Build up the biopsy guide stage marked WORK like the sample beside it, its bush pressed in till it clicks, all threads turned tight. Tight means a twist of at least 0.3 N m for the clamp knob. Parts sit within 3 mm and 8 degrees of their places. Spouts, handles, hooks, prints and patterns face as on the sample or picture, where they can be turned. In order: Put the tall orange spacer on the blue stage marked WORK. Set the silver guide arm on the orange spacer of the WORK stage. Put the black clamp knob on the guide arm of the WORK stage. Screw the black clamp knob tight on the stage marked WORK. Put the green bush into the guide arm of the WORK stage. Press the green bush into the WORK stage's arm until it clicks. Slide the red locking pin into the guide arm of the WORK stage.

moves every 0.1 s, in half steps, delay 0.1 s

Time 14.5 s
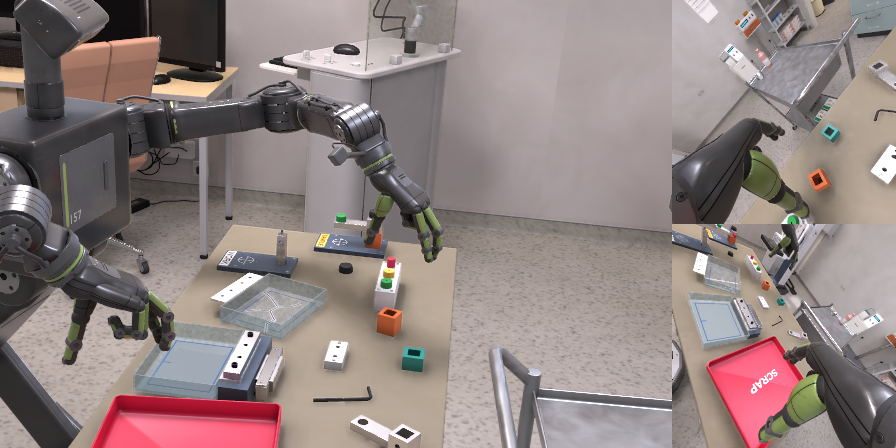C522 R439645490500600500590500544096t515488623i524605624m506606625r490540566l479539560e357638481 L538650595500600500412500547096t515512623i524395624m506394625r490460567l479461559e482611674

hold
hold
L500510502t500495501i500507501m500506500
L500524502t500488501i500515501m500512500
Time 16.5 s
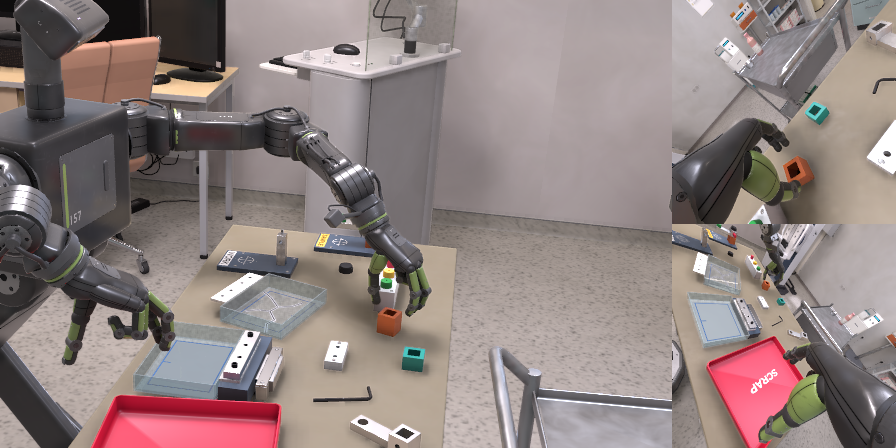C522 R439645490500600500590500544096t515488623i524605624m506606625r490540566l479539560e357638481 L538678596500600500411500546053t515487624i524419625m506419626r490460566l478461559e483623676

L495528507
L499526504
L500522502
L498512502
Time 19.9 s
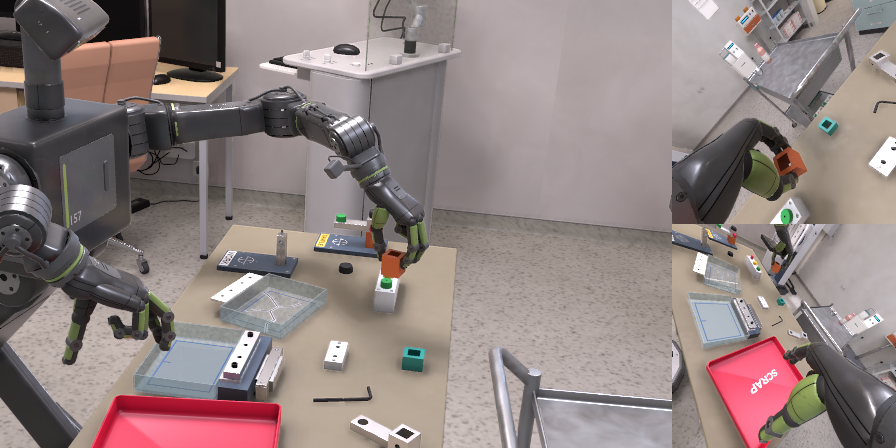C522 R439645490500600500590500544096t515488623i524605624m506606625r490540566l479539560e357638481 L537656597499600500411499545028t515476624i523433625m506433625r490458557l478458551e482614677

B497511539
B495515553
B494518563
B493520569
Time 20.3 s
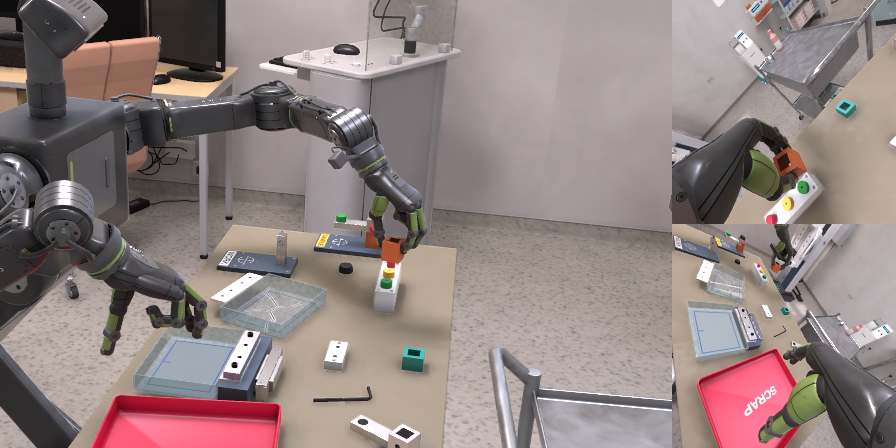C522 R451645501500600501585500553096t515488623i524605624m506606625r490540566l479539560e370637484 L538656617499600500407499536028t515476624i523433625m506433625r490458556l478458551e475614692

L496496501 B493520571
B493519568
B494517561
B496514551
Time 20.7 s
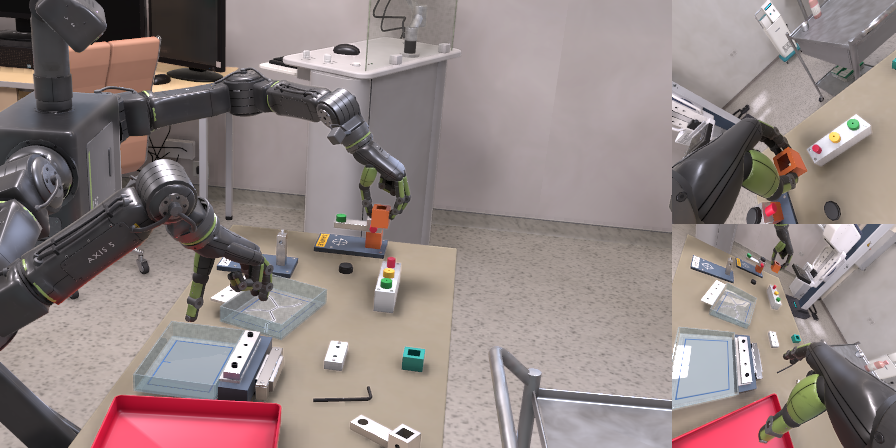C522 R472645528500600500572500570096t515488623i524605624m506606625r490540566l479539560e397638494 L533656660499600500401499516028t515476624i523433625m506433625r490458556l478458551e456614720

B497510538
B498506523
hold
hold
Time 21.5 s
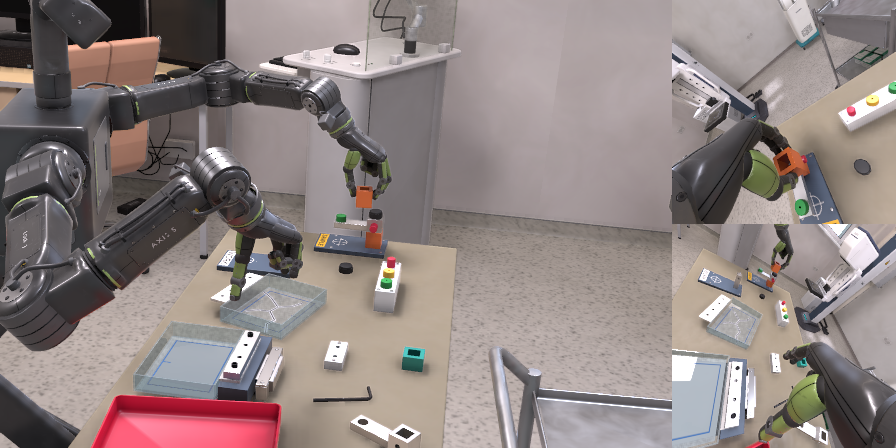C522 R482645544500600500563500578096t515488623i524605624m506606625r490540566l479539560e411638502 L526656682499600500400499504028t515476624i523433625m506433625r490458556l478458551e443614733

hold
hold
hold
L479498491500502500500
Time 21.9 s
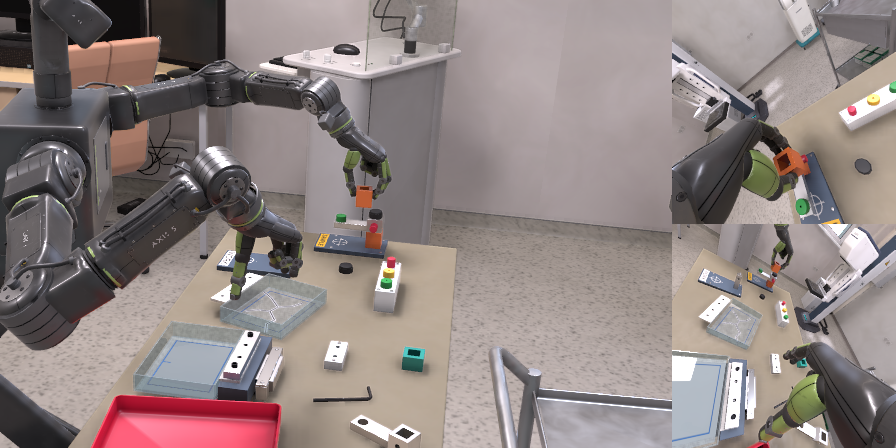C522 R482645545500600500563500578096t515488623i524605624m506606625r490540566l479539560e411638502 L526656683499600500400499504028t515476624i523433625m506433625r490458556l478458551e443614733

L458498480
L434496467500504500500
L417496457500508500500
L408496451500508500500e486492516
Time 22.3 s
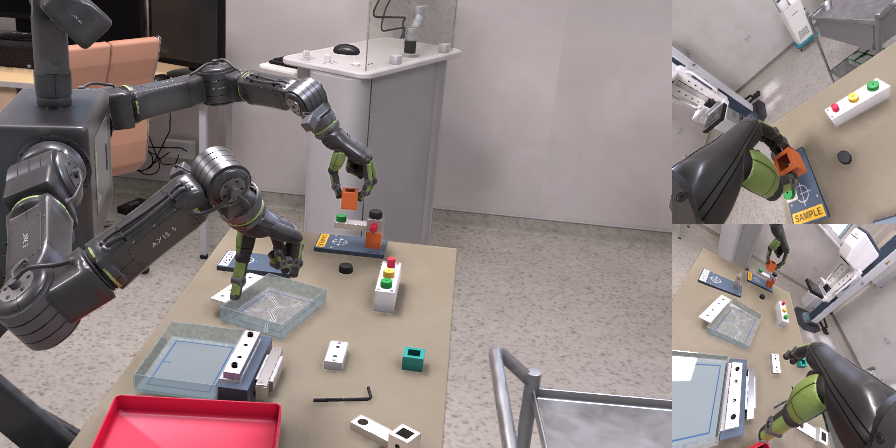C522 R482645545500600500563500578096t515488623i524605624m506606625r490540566l479539560e411638502 L516656677500600500400500507028t515476624i523433625m506433625r490458556l478458551e441614735

L404498449498508500500e488488511
L402498449498508502500
L404498449500508502500
L415506454500508502500
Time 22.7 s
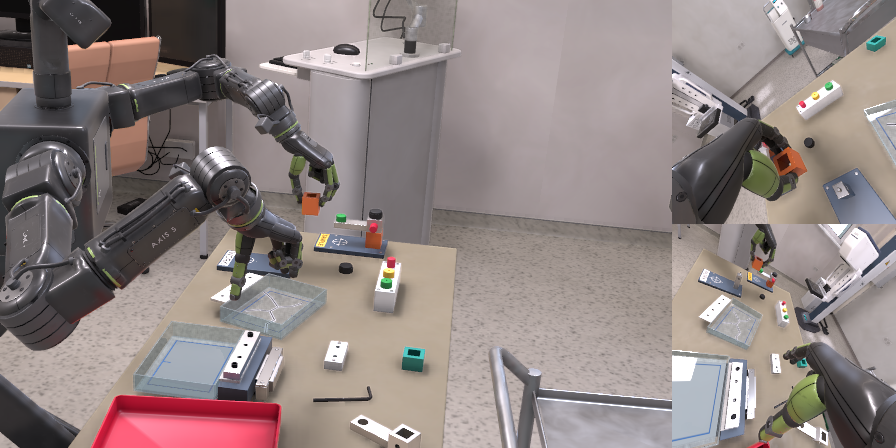C522 R482645545500600500563500578096t515488623i524605624m506606625r490540566l479539560e411638502 L496656666500600499401500513028t515476624i523433625m506433625r490458556l478458551e438612739

L428518462500508502500
L459530478
L485532494
L498522502
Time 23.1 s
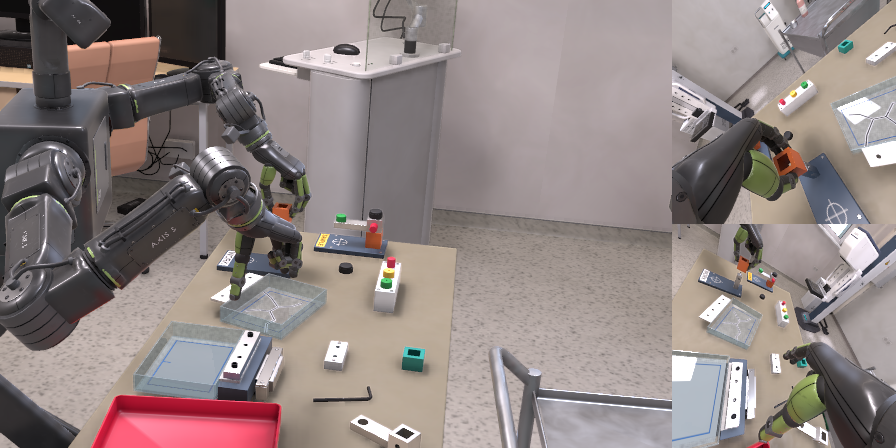C522 R481645545500600500563500578096t515488623i524605624m506606625r490540566l479539560e411638502 L484660659499600500401499517028t515476624i523433625m506433625r490458556l478458551e439613738

L498506502498502500500
L498498502
L498496502500500500500
hold
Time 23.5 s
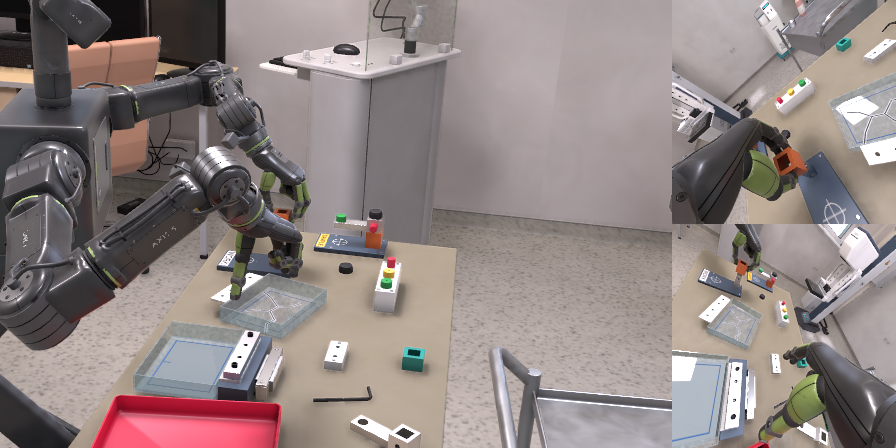C522 R482645545500600500563500578096t515488623i524605624m506606625r490540566l479539560e411638502 L484662659499600499402500518028t515476624i523433625m506433625r490458556l478458551e439615738

hold
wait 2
L500504500e500494502
L500510500498500498500
L500510500
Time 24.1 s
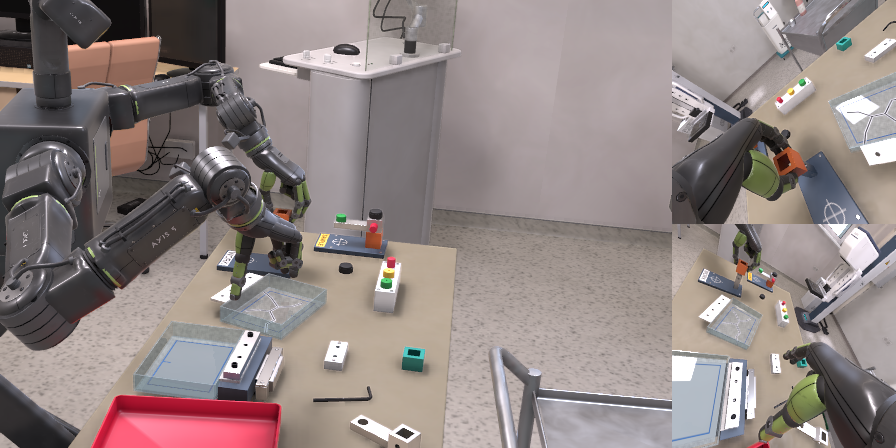C522 R482645545500600500563500578096t515488623i524605624m506606625r490540566l479539560e411638502 L484663659499600499402499517028t515476624i523433625m506433625r490458556l478458551e439614738

L498510502
L498510502t501472491m500514495
L498510502
L498506502
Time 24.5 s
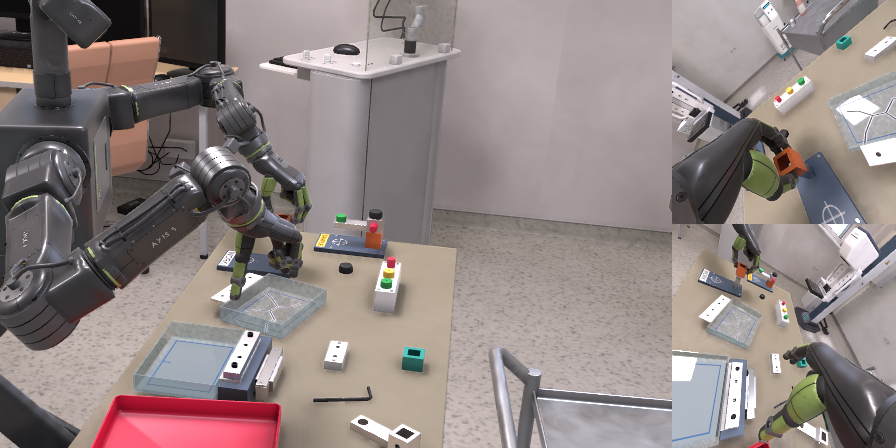C522 R482645545500600500563500578096t515488623i524605624m506606625r490540566l479539560e411638502 L484665659500600499401500517028t515476624i523433625m506433625r490458556l478458551e439616738

L498502502
hold
hold
L498514502
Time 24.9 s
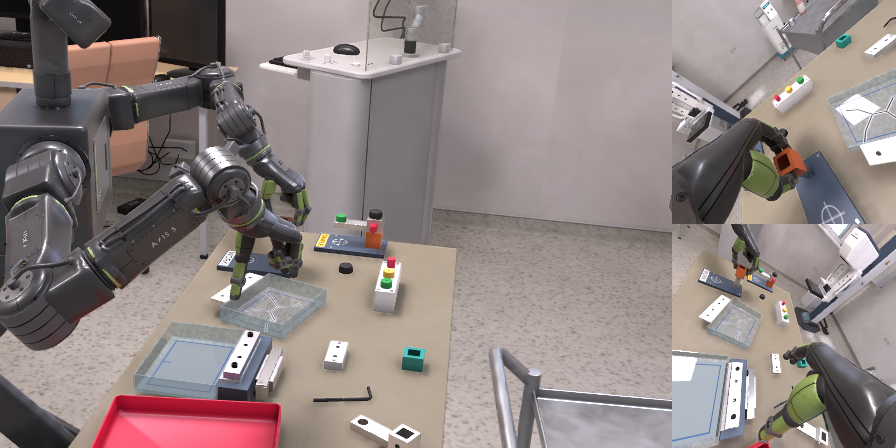C522 R482645545500600500563500578096t515488623i524605624m506606625r490540566l479539560e411638502 L484666659500600499401500517028t514476624i523433625m506433625r490458556l478458551e439616738

L498530502
L498542502
L498548502
L500548502
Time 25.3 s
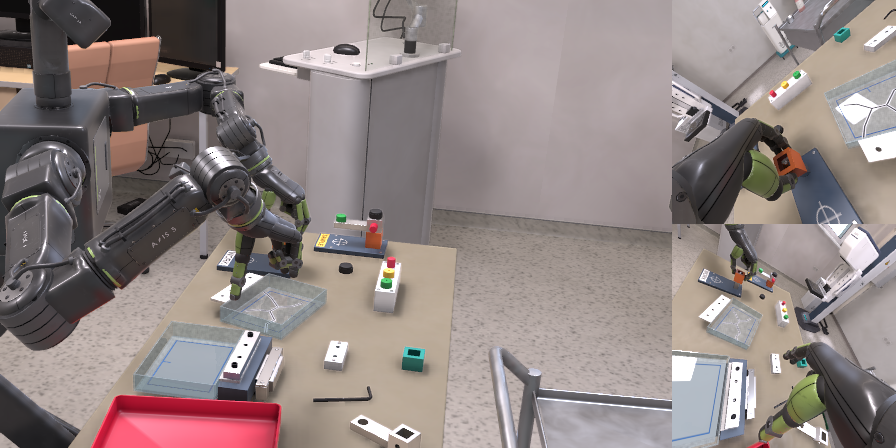C522 R482645545500600500563500578096t515488623i524605624m506606625r490540566l479539560e411638502 L484673659500600499401500517028t514476624i523433625m506433625r490458556l478458551e439620738

L500540502
L498528502
L498516502
L500508502
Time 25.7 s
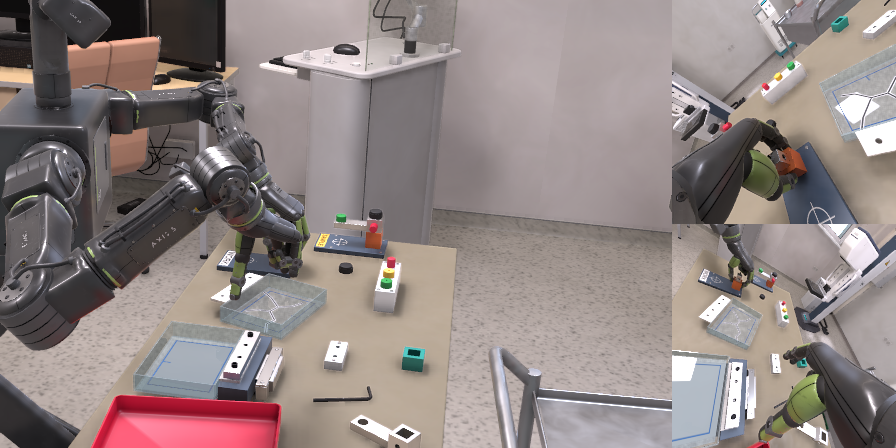C522 R482645545500600500563500578096t515488623i524605624m506606625r490540566l479539560e411638502 L484682659500600499401500517028t514476624i523433625m506433625r490458556l478458551e439625738

Lt503472491
hold
hold
R506502497500506500500t500505501i500493501m500494500 Lt502478494i499510497m500510496
R518506488500514500500t500512501i500485501m500488500 Lt501492498i500503499m500504499
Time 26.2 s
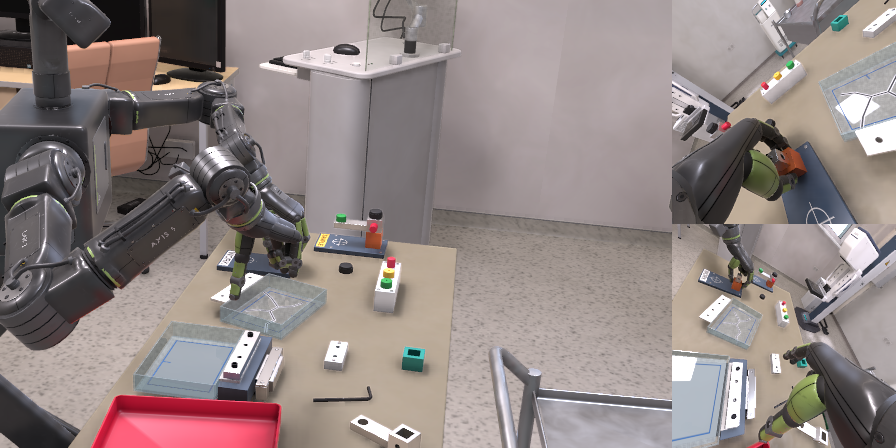C522 R481645545500600500563500578096t515488623i524605624m506606625r490540566l479539560e411638502 L484682659500600499401500517028t514476624i523433625m506433625r490458556l478458551e439626738

R529512480500524500500t500512501i500486501m500488500 Lt500501500i500499500m500499500
R538516475500532500500t500513500i500489500m500488500 Lt500503500i500497500m500497500
R542518471500534500500t500512500i500489500m500488500 Lt500504500i500495500m500495500
R544518470498536500500t500512500i500491500m500488500 L498496502t500511500i500487500m500485500r500500503l501502502
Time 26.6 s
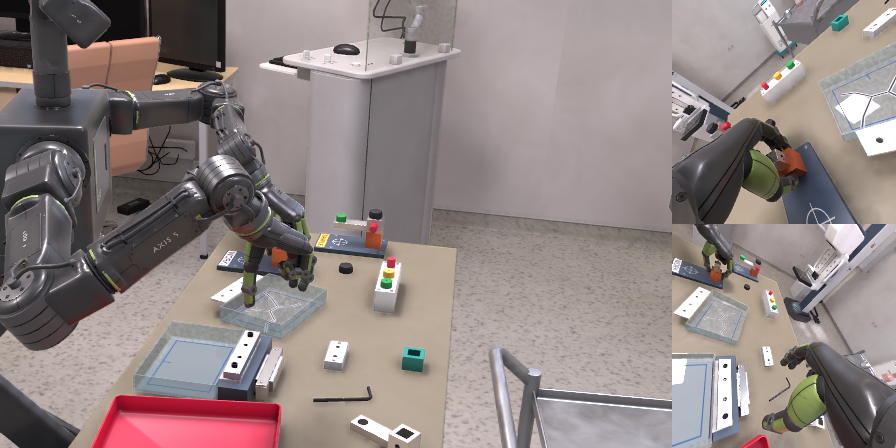C522 R487648541499600501575500567075t515501624i524590626m506593625r490540566l479539560e411638502 L484682659500600499401500517032t514478624i523431625m506431625r490458556l478458551e439626738

R544518470498536500500t500506500i500498500m500498500l500500499 L498478502i500489500m500489500r500501504l500501503
R544518472500536498500t501519498i499492499m500492498r500500497l500500498 L498454502500502500500t501506500i500493500r500500505l500502505e499470504
R544518472500536498500t500505500i500497500m500497500r500500499l500500499e504502501 L496424503500508500500r500501504l500501503e495452507
R544520470498536500500t501519497i499488499m500487498r500500498l500500498e523518511 L495406509500512500500r499500503l500500502e484446514
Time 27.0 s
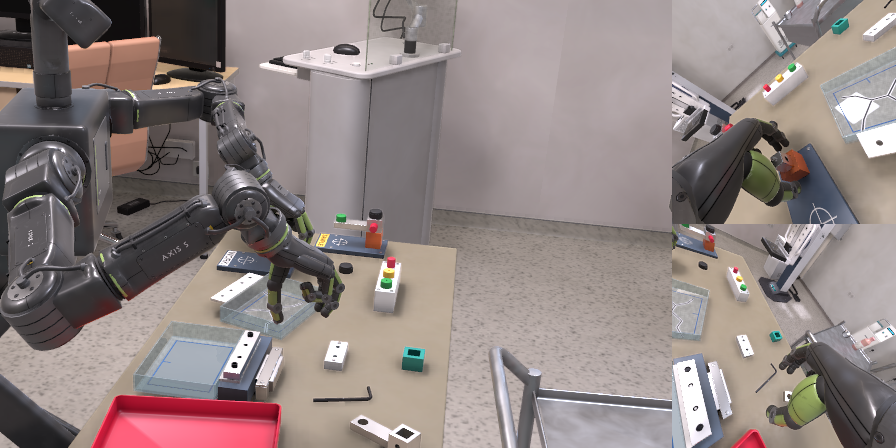C522 R497652534500600501590500544053t515514624i523581626m506584625r490540566l479539559e413638503 L485678659500600499402500518054t514488624i523420625m506419626r490458560l478460554e439623738

R544520470498536500500t499493501i501503500m500501501r500500501l500500501 L485410534500516500500t500499500l500500502
R546518472500536498500 L479424566500518498500r500500502
R544518472498536500500 L472450591500518500500r500500502
R544518472498536500500t500495500i500502500m500502500 L468466603500516500500l501500501
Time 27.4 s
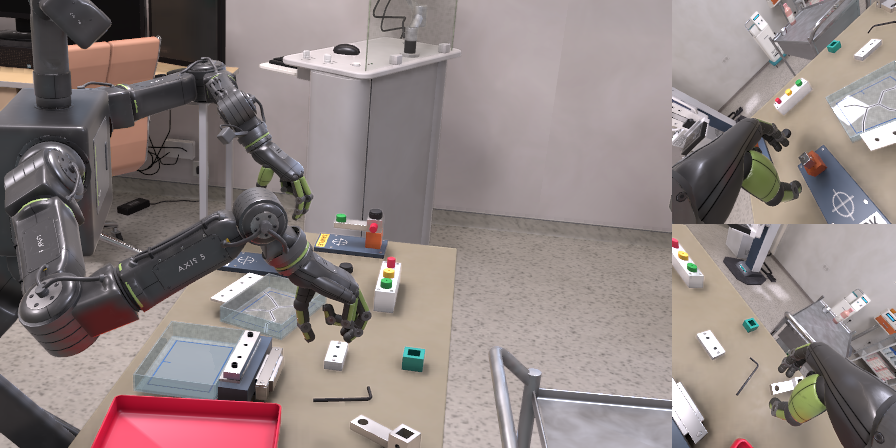C522 R508657526500600501598500519045t515518624i524578625m506579625r490540565l479539559e418642505 L482660665500600499404501528053t515487624i523419625m506419625r490458563l478460557e431614746

R544518472498538500500 L468474605500516500500r500501501l501500501
R544520470500536500500 L468476603502516500500r500501501
R545520468500536498500 L470476603502516500500l500500501
R547520468498536498500 L470474605500516500500r500501501l500501501
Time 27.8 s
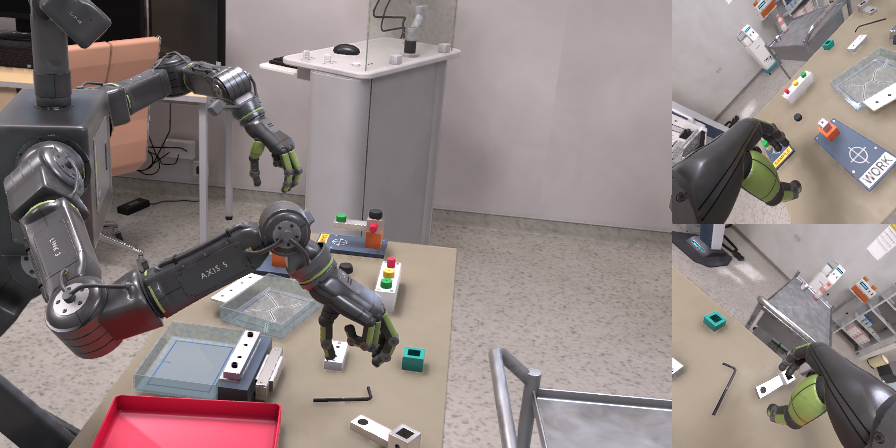C522 R517662520500600501600500492052t515514624i524580625m506581625r490540566l479539559e426645510 L476654687500600499408501540053t515487624i523419625m506419625r490459565l479460558e409616759

R546518470498536500500 L468474607500516500500
R544518472498536500500 L468476607502516500500
R544520470498536500500 L468476605502518500500
R544520470498536500500 L468474603502518500500
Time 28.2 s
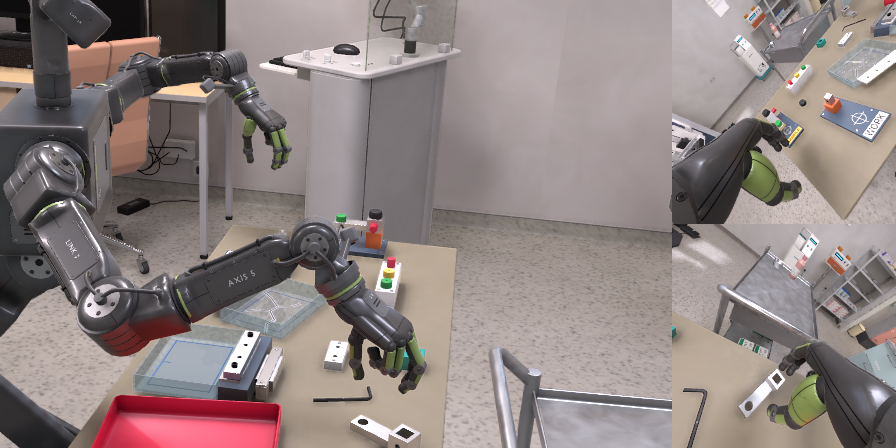C522 R528666513500600500594500465052t515514624i524580625m506581625r490540566l479539559e435647516 L469649710501600499413501550053t515487624i523419625m506419625r490460566l478461559e389619765

R538524475498536498500 L470474601502516500500
R527526481498532498500 L473478593502514500500
R514526488500524500500 L476482571502512500500
R505520495500518500500 L483486548500508500500
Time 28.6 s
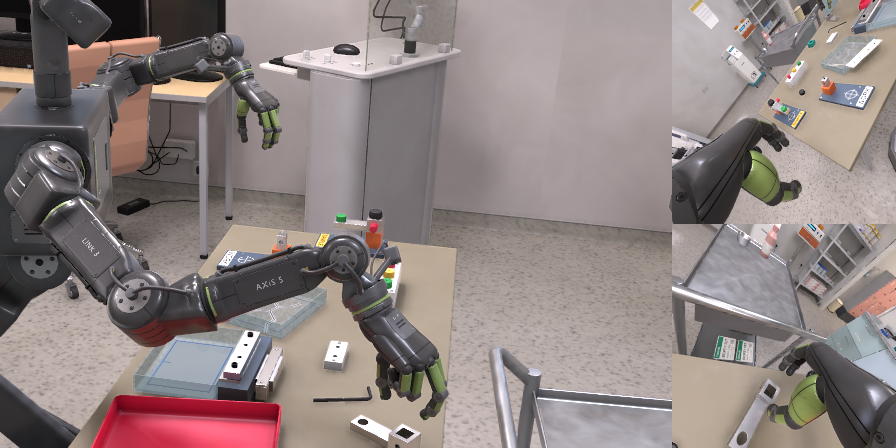C522 R536672507500600500582499442052t515513624i524580625m506581625r490540566l479539559e443647523 L463644731501600499420501560053t515487624i523419625m506419625r490460566l478461559e377620766

R500512498 L491492525500504500500
hold
hold
hold
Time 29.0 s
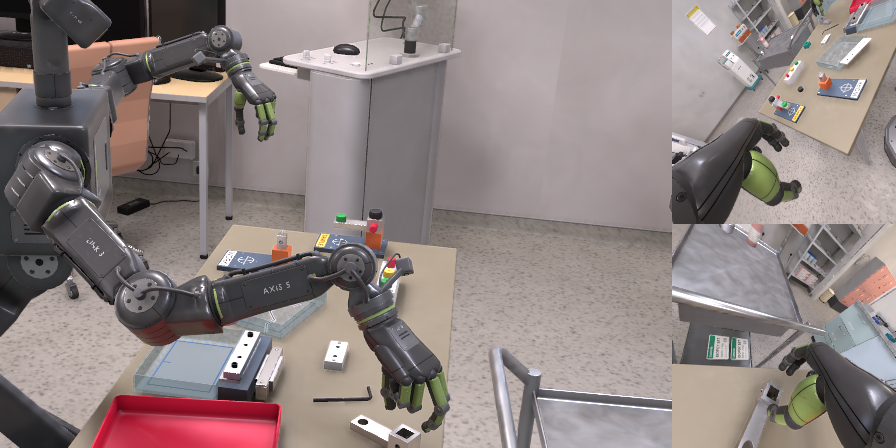C522 R537675506500600500577500436052t515513624i524580625m506581625r490540566l479539559e444648525 L461642738501600499422501563053t515487624i523419625m506419625r490460566l478461559e375621766

hold
hold
R496494499 L500498498
hold
L498498498
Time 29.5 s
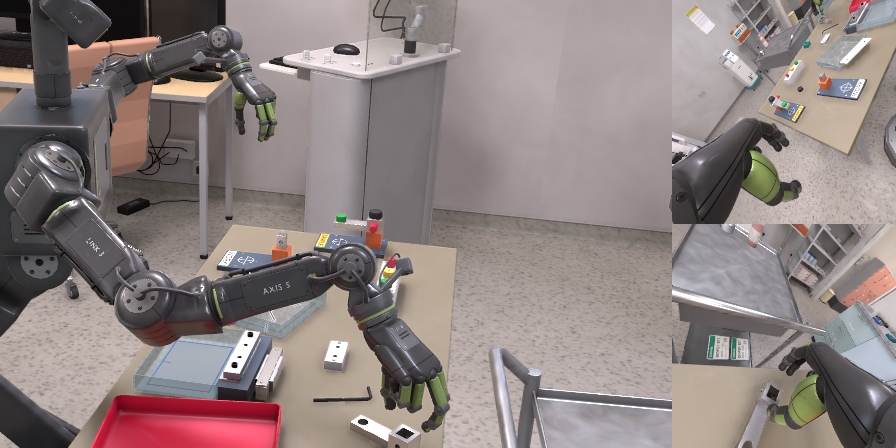C522 R537675506500600500577499436052t515513624i524580625m506581625r490540566l479539559e444648524 L461642738501600500422501563053t515487624i523419625m506419625r490460566l478461559e375621766

hold
hold
R494512497500502500500
R493524495
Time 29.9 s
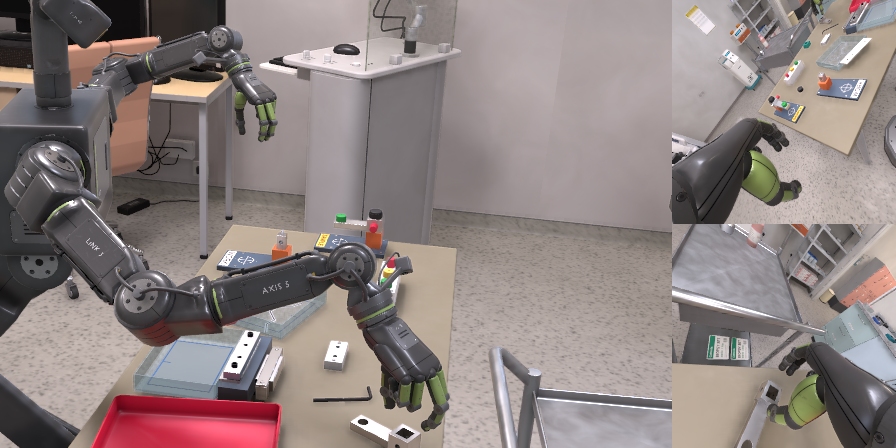C522 R536675506500600500577499436052t515513624i524580625m506581625r490540566l479539559e444648524 L461642737501600500422501563053t515487624i523419625m506419625r490460566l478461559e375621766

R493532495
R494532497
R496530499
R498524500
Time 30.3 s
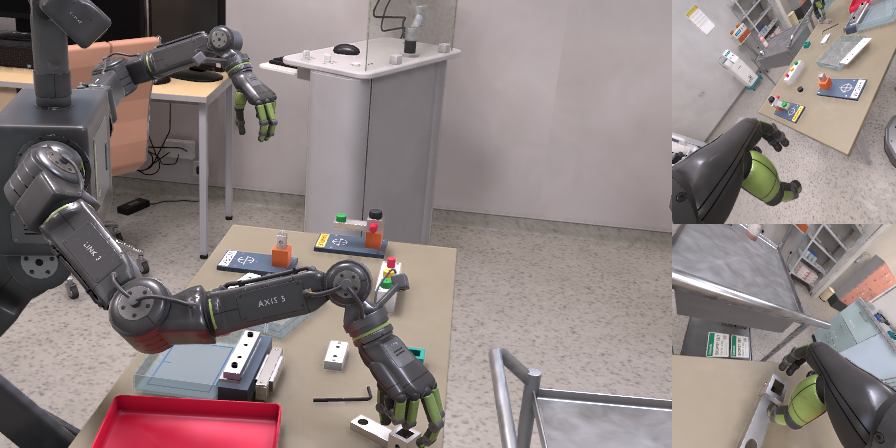C522 R535682505500600500576500436052t515513624i524580625m506581625r490540566l479539559e442651524 L461642737501600500422501563053t515487624i523419625m506419625r490460566l478461559e375621766

R498514500
hold
hold
Rt500506500i500495500m500495500
hold
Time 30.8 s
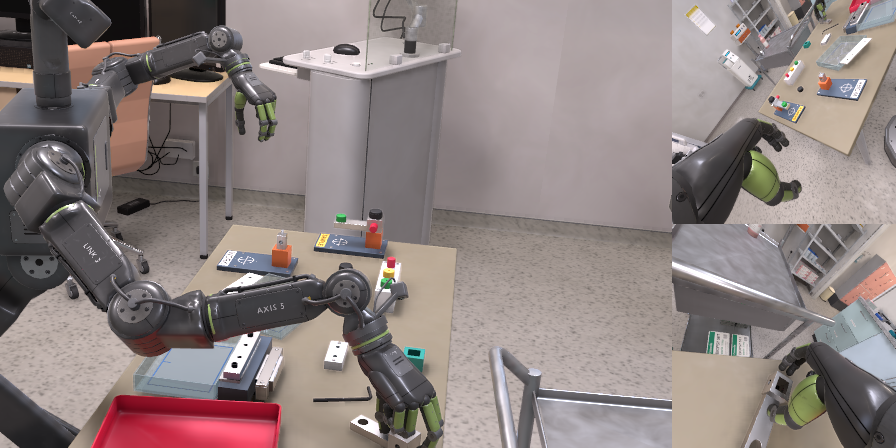C522 R535684505500600500576499436052t515513624i524580625m506581625r490540566l479539559e441652524 L461642738501600500422501563053t515487624i523419625m506419625r490460566l478461559e375621766

Ri500495500m500495500
Rt500504500i500495500m500495500
Rt500504500m500495500
Rt500504500i500496500m500495500
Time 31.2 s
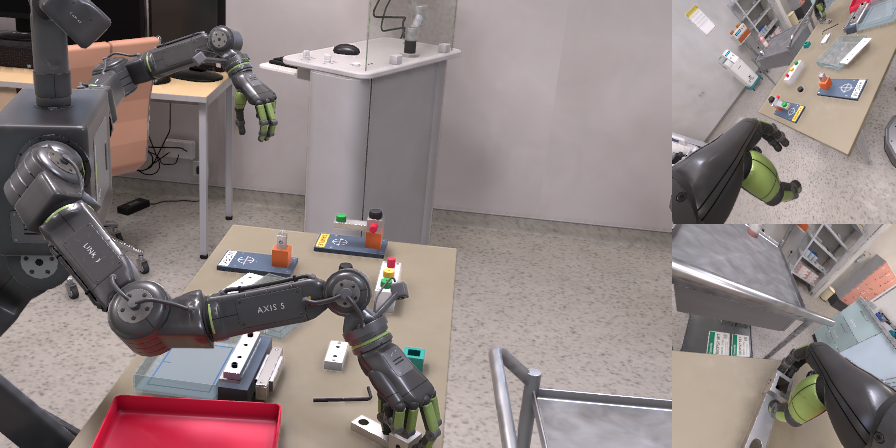C522 R535684505500600500577500436039t515519624i524573625m506574625r490540566l479539559e442652524 L461642738501600500422501563053t515487624i523419625m506419625r490460566l478461559e375621766

R498500500t500504500i500496500m500495500
Rt500505500i500495500m500501500
Ri500495500 L498498500
Rt500505500i500501500
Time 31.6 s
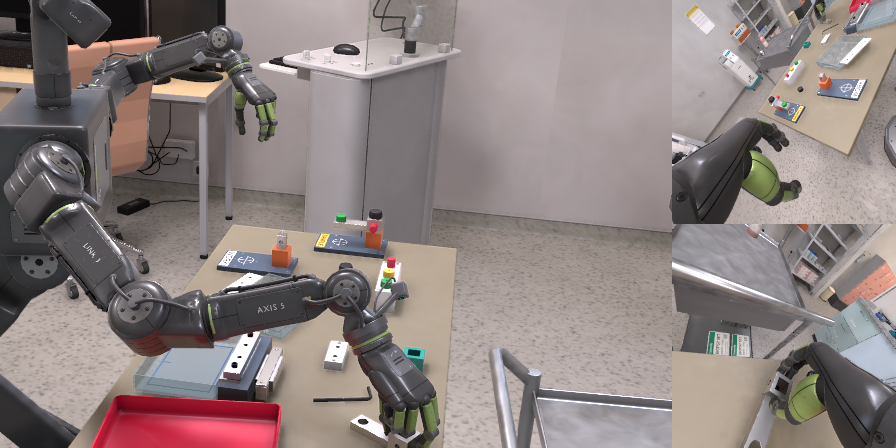C522 R535684505500600500576500436033t515522625i524570626m506571625r490540566l479539559e442652524 L461642738501600500422501563053t515487624i523419625m506419625r490460566l478461559e375621766

Rt500502500i500499500m500499500
Rt501514496i499492498m500492498r500500499l500500499
Rt503525492i498484496m500486496r500500497l501500497
Rt504534487i497480494m500483494
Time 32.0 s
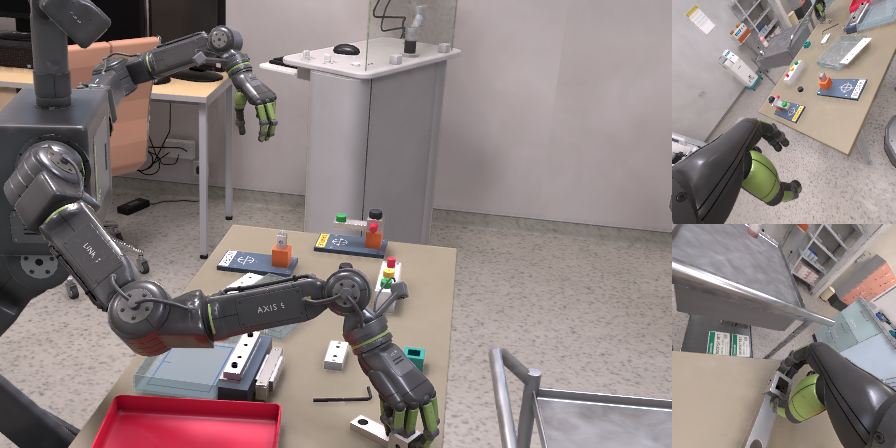C522 R535684506500600500576500436029t515525624i524569626m506570625r490540565l478539559e442652524 L461642738501600500422501563053t515487624i523419625m506419625r490460566l478461559e375621766

R498496500m499485494r500500497
R498482498t504534487i498480494m499484494r500500497l501500498
R500460498l500500498
R498430500r500500497l500500498
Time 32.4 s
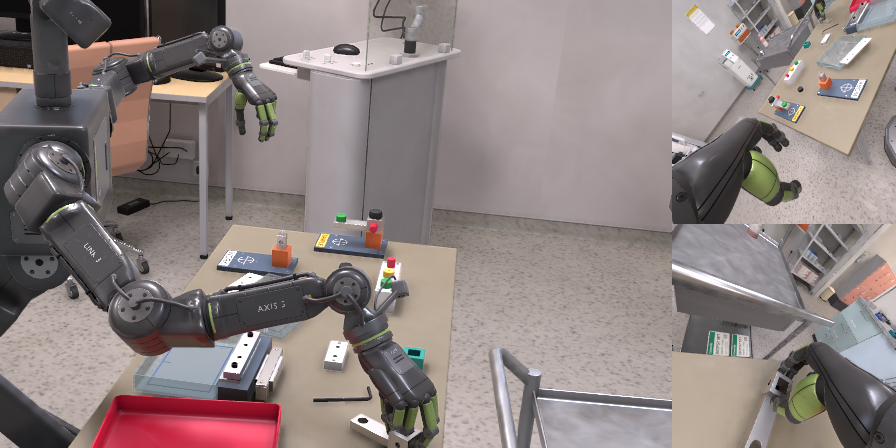C522 R536683505500600500577500436028t515526624i524568625m506568625r490540561l479539556e442652524 L461642737501600500422501563053t515487624i523419625m506419625r490460566l478461559e375621766

R498410500i497481494m500485494r500500497l500500498
R498404500
R498410500t504535486i497482494r500501498l500501498
R498430502
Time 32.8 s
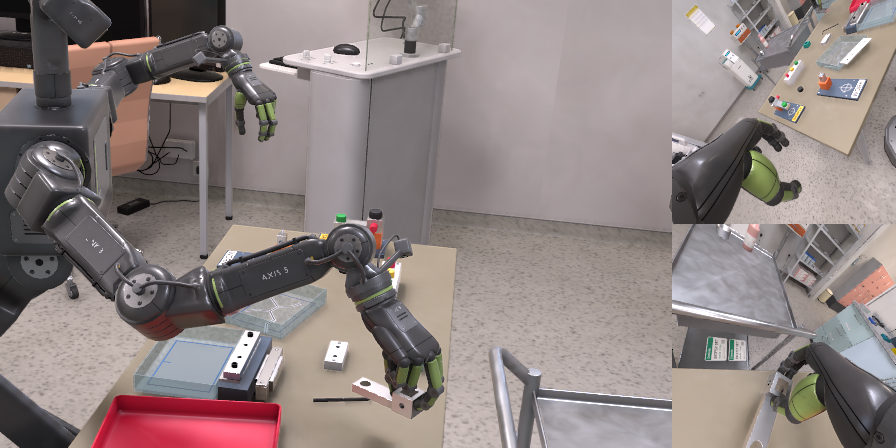C522 R536665505501600500576499435028t515525624i524568625m507568625r490540559l479539553e445645524 L461642738501600500422501563053t515487624i523419625m506419625r490460566l478461559e375621766

R498452500
R498474500r500501499l500501499
hold
hold
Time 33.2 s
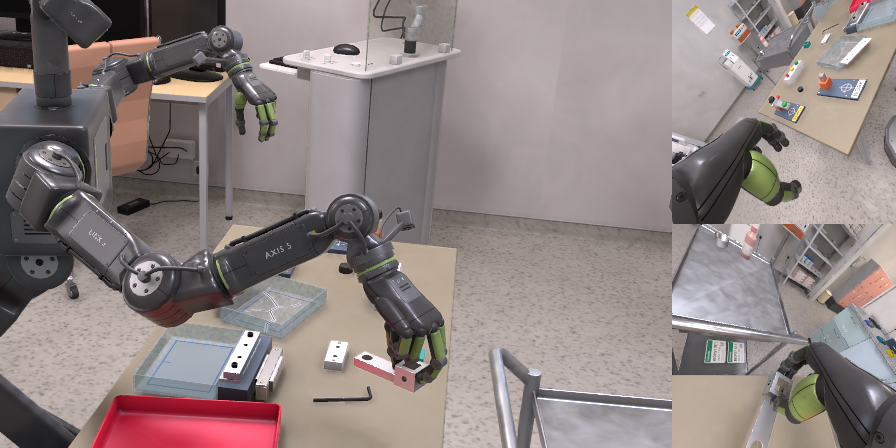C522 R535657505500600500576500436028t515525624i524568625m507568625r490541557l478541552e447641525 L461642738501600500422501563053t515487624i523419625m506419625r490460566l478461559e375621766

Rt505534486r499501499l500501499
B500501500
B496509500
B489522499
L493500507500500500500 B483535498
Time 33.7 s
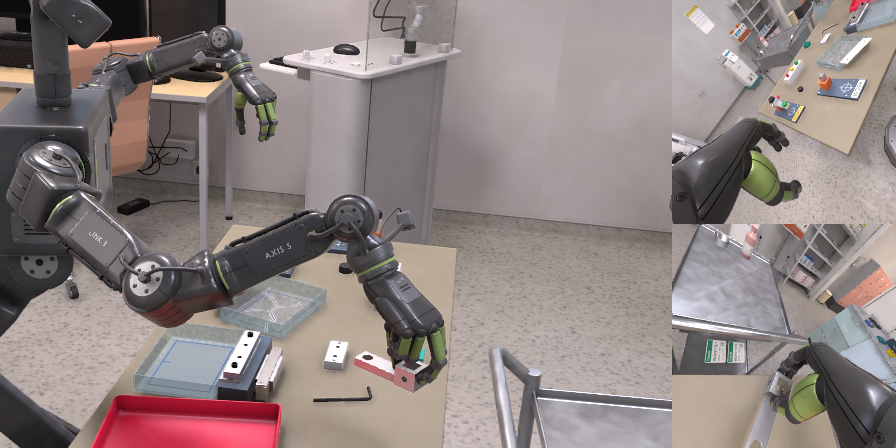C522 R535657506500600500576500436027t515526624i524568625m507568625r490542556l478542551e447641526 L461642738500600500422500563053t515487624i523419625m506419625r490460566l478461559e375621767

R490484513498500500500 B480542498
B481542498
B485533499
B492518499
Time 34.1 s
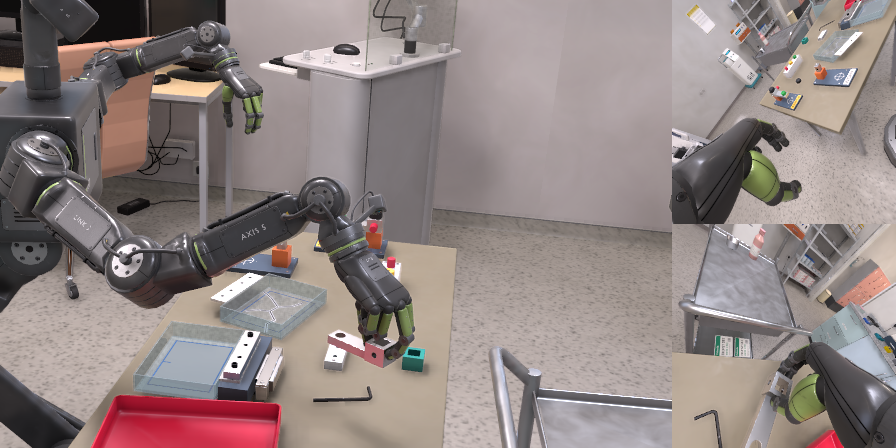C522 R524656522500600499576499435027t515526624i524568625m507568625r490542556l478542551e437640541 L451642755501600500422501563053t515487624i523419625m506419625r490460566l478461559e365621782

hold
hold
hold
hold
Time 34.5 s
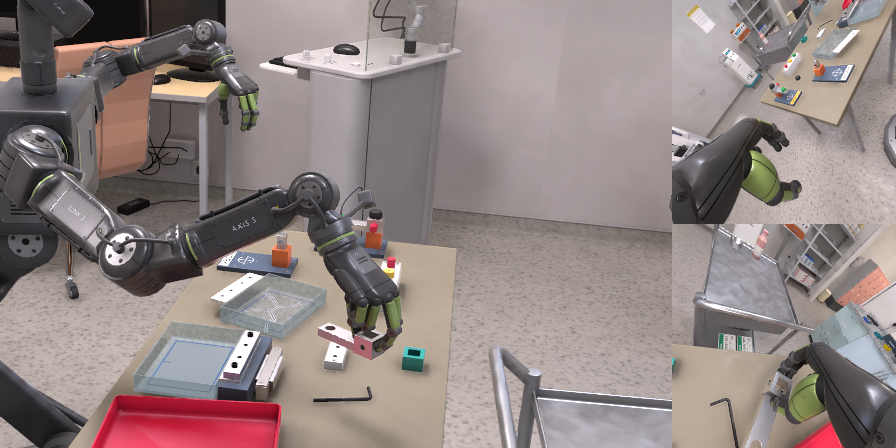C522 R522657524500600500576500435027t515526624i524568625m507568625r490542556l478542551e434640545 L450642757500600500423500563053t515487624i523419625m506419625r490460566l478461559e364620787

hold
hold
hold
hold
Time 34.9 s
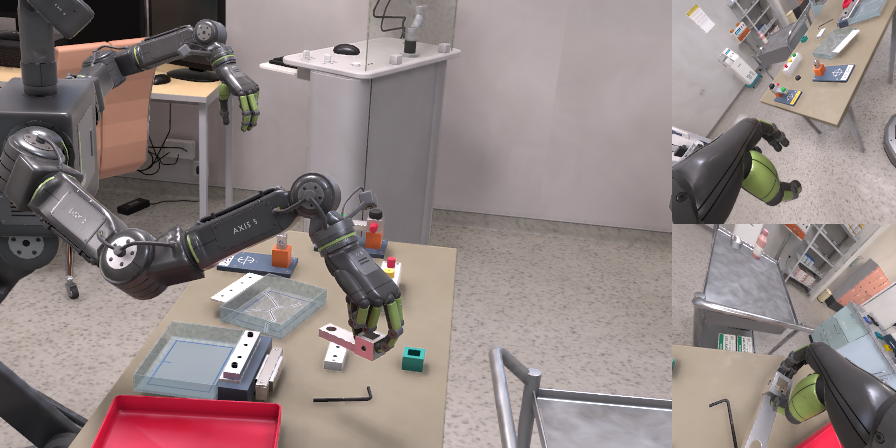C522 R522656525500600499576500435027t515526624i524568625m507568625r490542556l478542551e434640545 L449642758500600500422500563053t515487624i523419625m506419625r490460566l478461559e364621786

hold
R498498502
R491496519500498500500
R485494540500496500500
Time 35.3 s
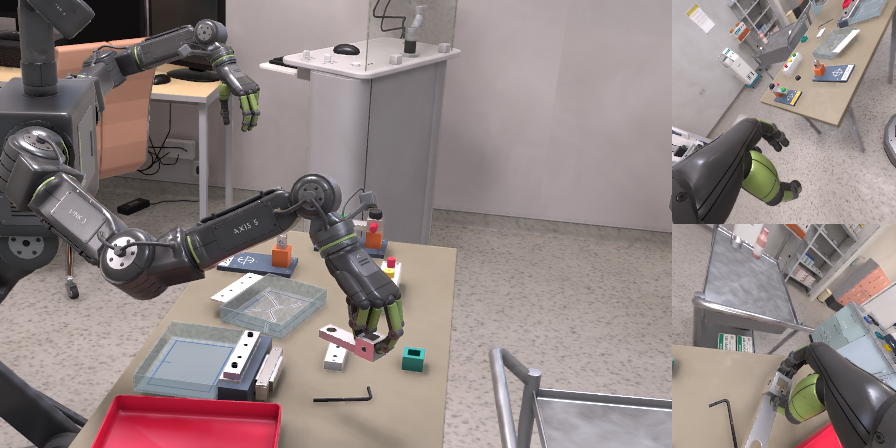C522 R522657525500600499576500435027t515526624i524568625m507568625r490542556l478542551e434640545 L450642757500600500423500563053t515487624i523419625m506419625r490460566l478461559e364621786

R475496567500492500500
R470496587502490500500
R467496598502488500500
R466496602502488500500
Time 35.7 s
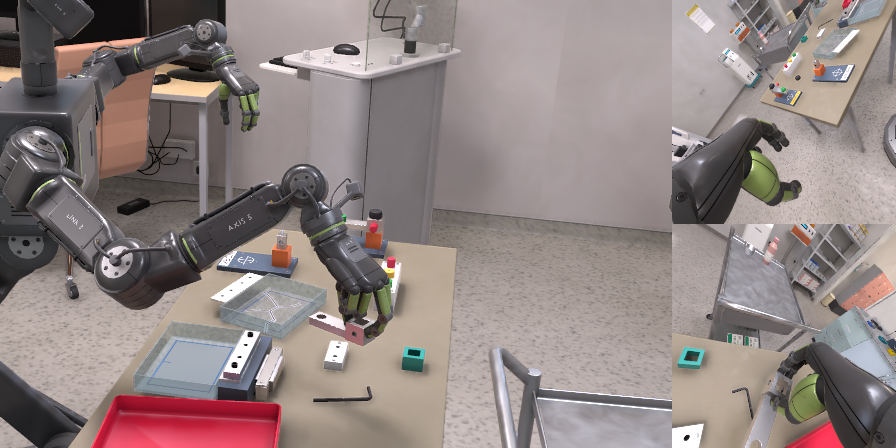C522 R518657538500600499579499439027t515526624i524568625m507568625r490542556l478542551e432645544 L449642758500600500423500563053t515487624i523419625m506419625r490460566l478461559e364621786

R466498604502488502500
R468496605502488502500
R468496605502488500500e511514520
R466496604504488501500
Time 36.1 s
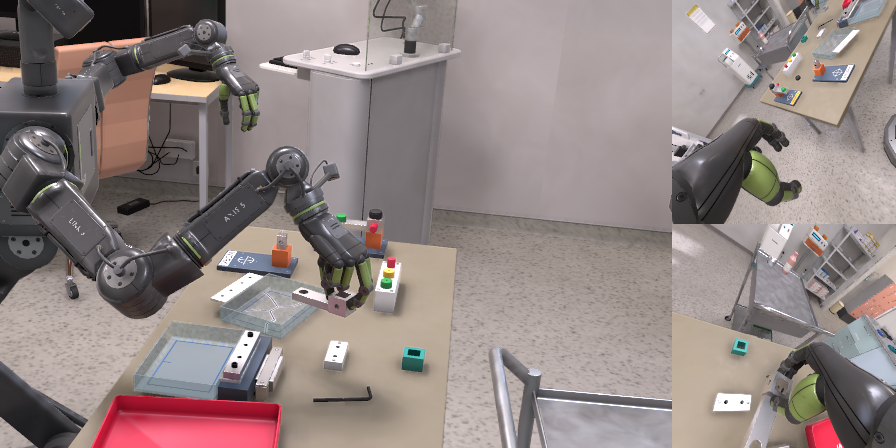C522 R512656560500600499584500446027t515526624i524568625m507568625r490542556l478542551e432650547 L449642758500600500423500563053t515487624i523419625m506419625r490460566l478461559e364621786

R466496604504488503500
R468496605502486502500e522504529
R468496603500486500500e520484517
R466494602502488500500e523470511
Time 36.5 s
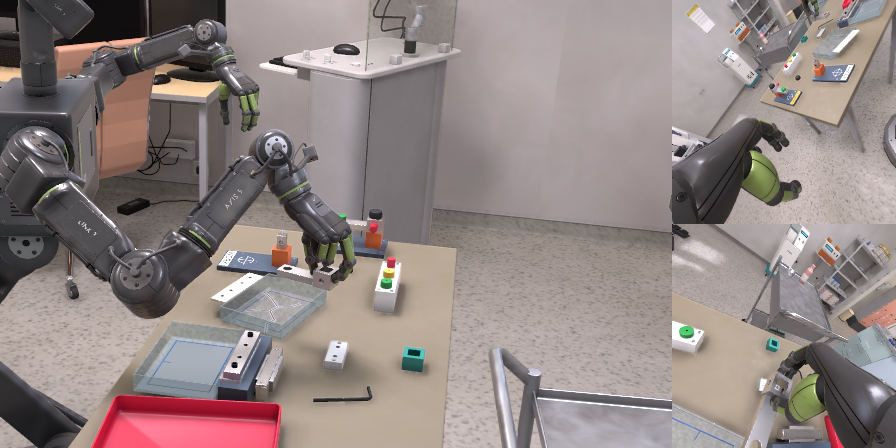C522 R505656583500600501589500454027t515526624i524568625m507568625r490542556l478542551e436652553 L449642758500600500423500563053t515487624i523419625m506419625r490460566l478461559e364621786

R466494602502488500500e526464516
R466496602502488500500e530460520
R466496602502488500500e533458529
R466498600502488502500e534454533
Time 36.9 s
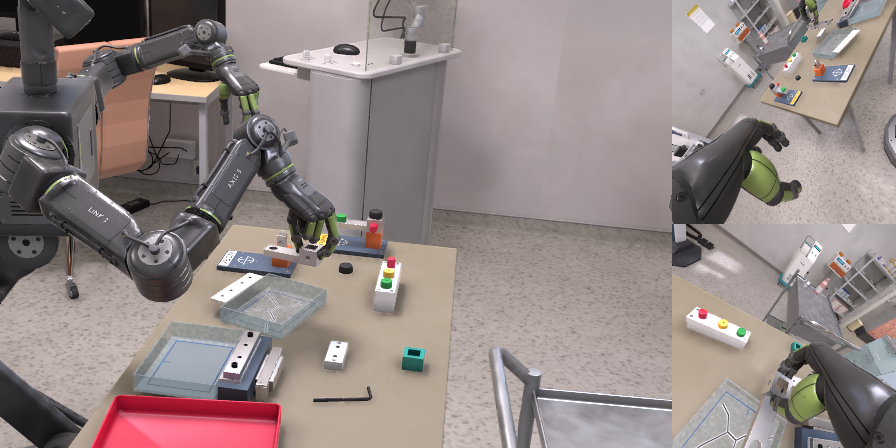C522 R498656605500600501593500462027t515526624i524568625m507568625r490542556l478542551e442645556 L449642758500600500423500563053t515487624i523419625m506419625r490460566l478461559e364620786

R466496600502486502500e535448541
R466496602502486500500e534448547
R466494602502488500500e533444553
R466496600502488500500e531440559
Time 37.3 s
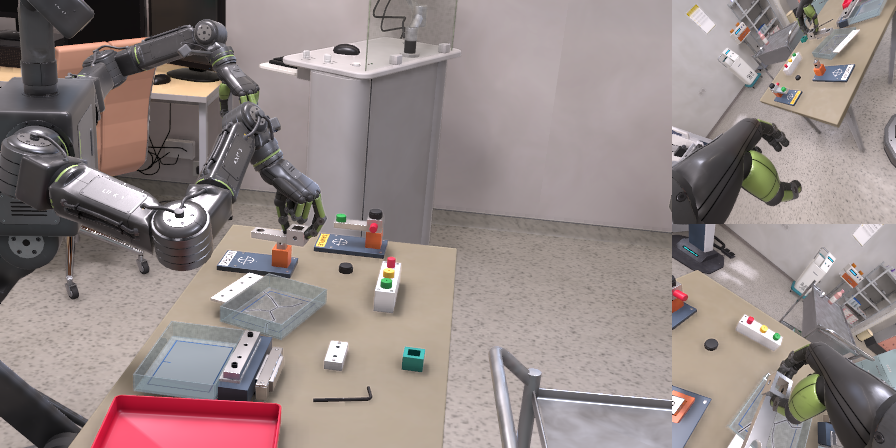C522 R491656628500600501596501471027t515526624i524568625m507568625r490542556l478542551e449634565 L449642758500600500423500563053t515487624i523419625m506419625r490460566l478461559e364620786

R466496600502488500500e528434562
R467498596502488500500m498486495r500501500e521438567
R474508575502490500500e513456554 Le500498500
R483520550502492500500e508486533
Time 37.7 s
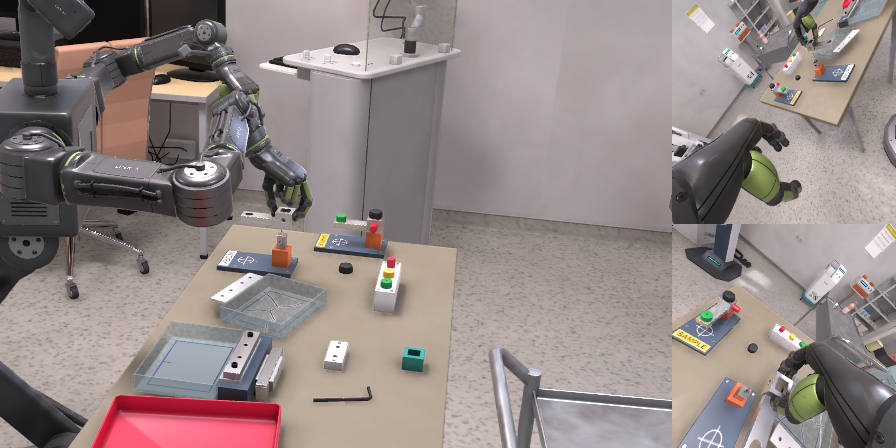C522 R485656650499600502598501480027t515526624i524568625m507568625r490542556l478542551e455621579 L449642758500600500423500563053t515487624i523419625m506419625r490460566l478461559e364620786

R491530521e504510517
R496526503
R498518498
R498506498
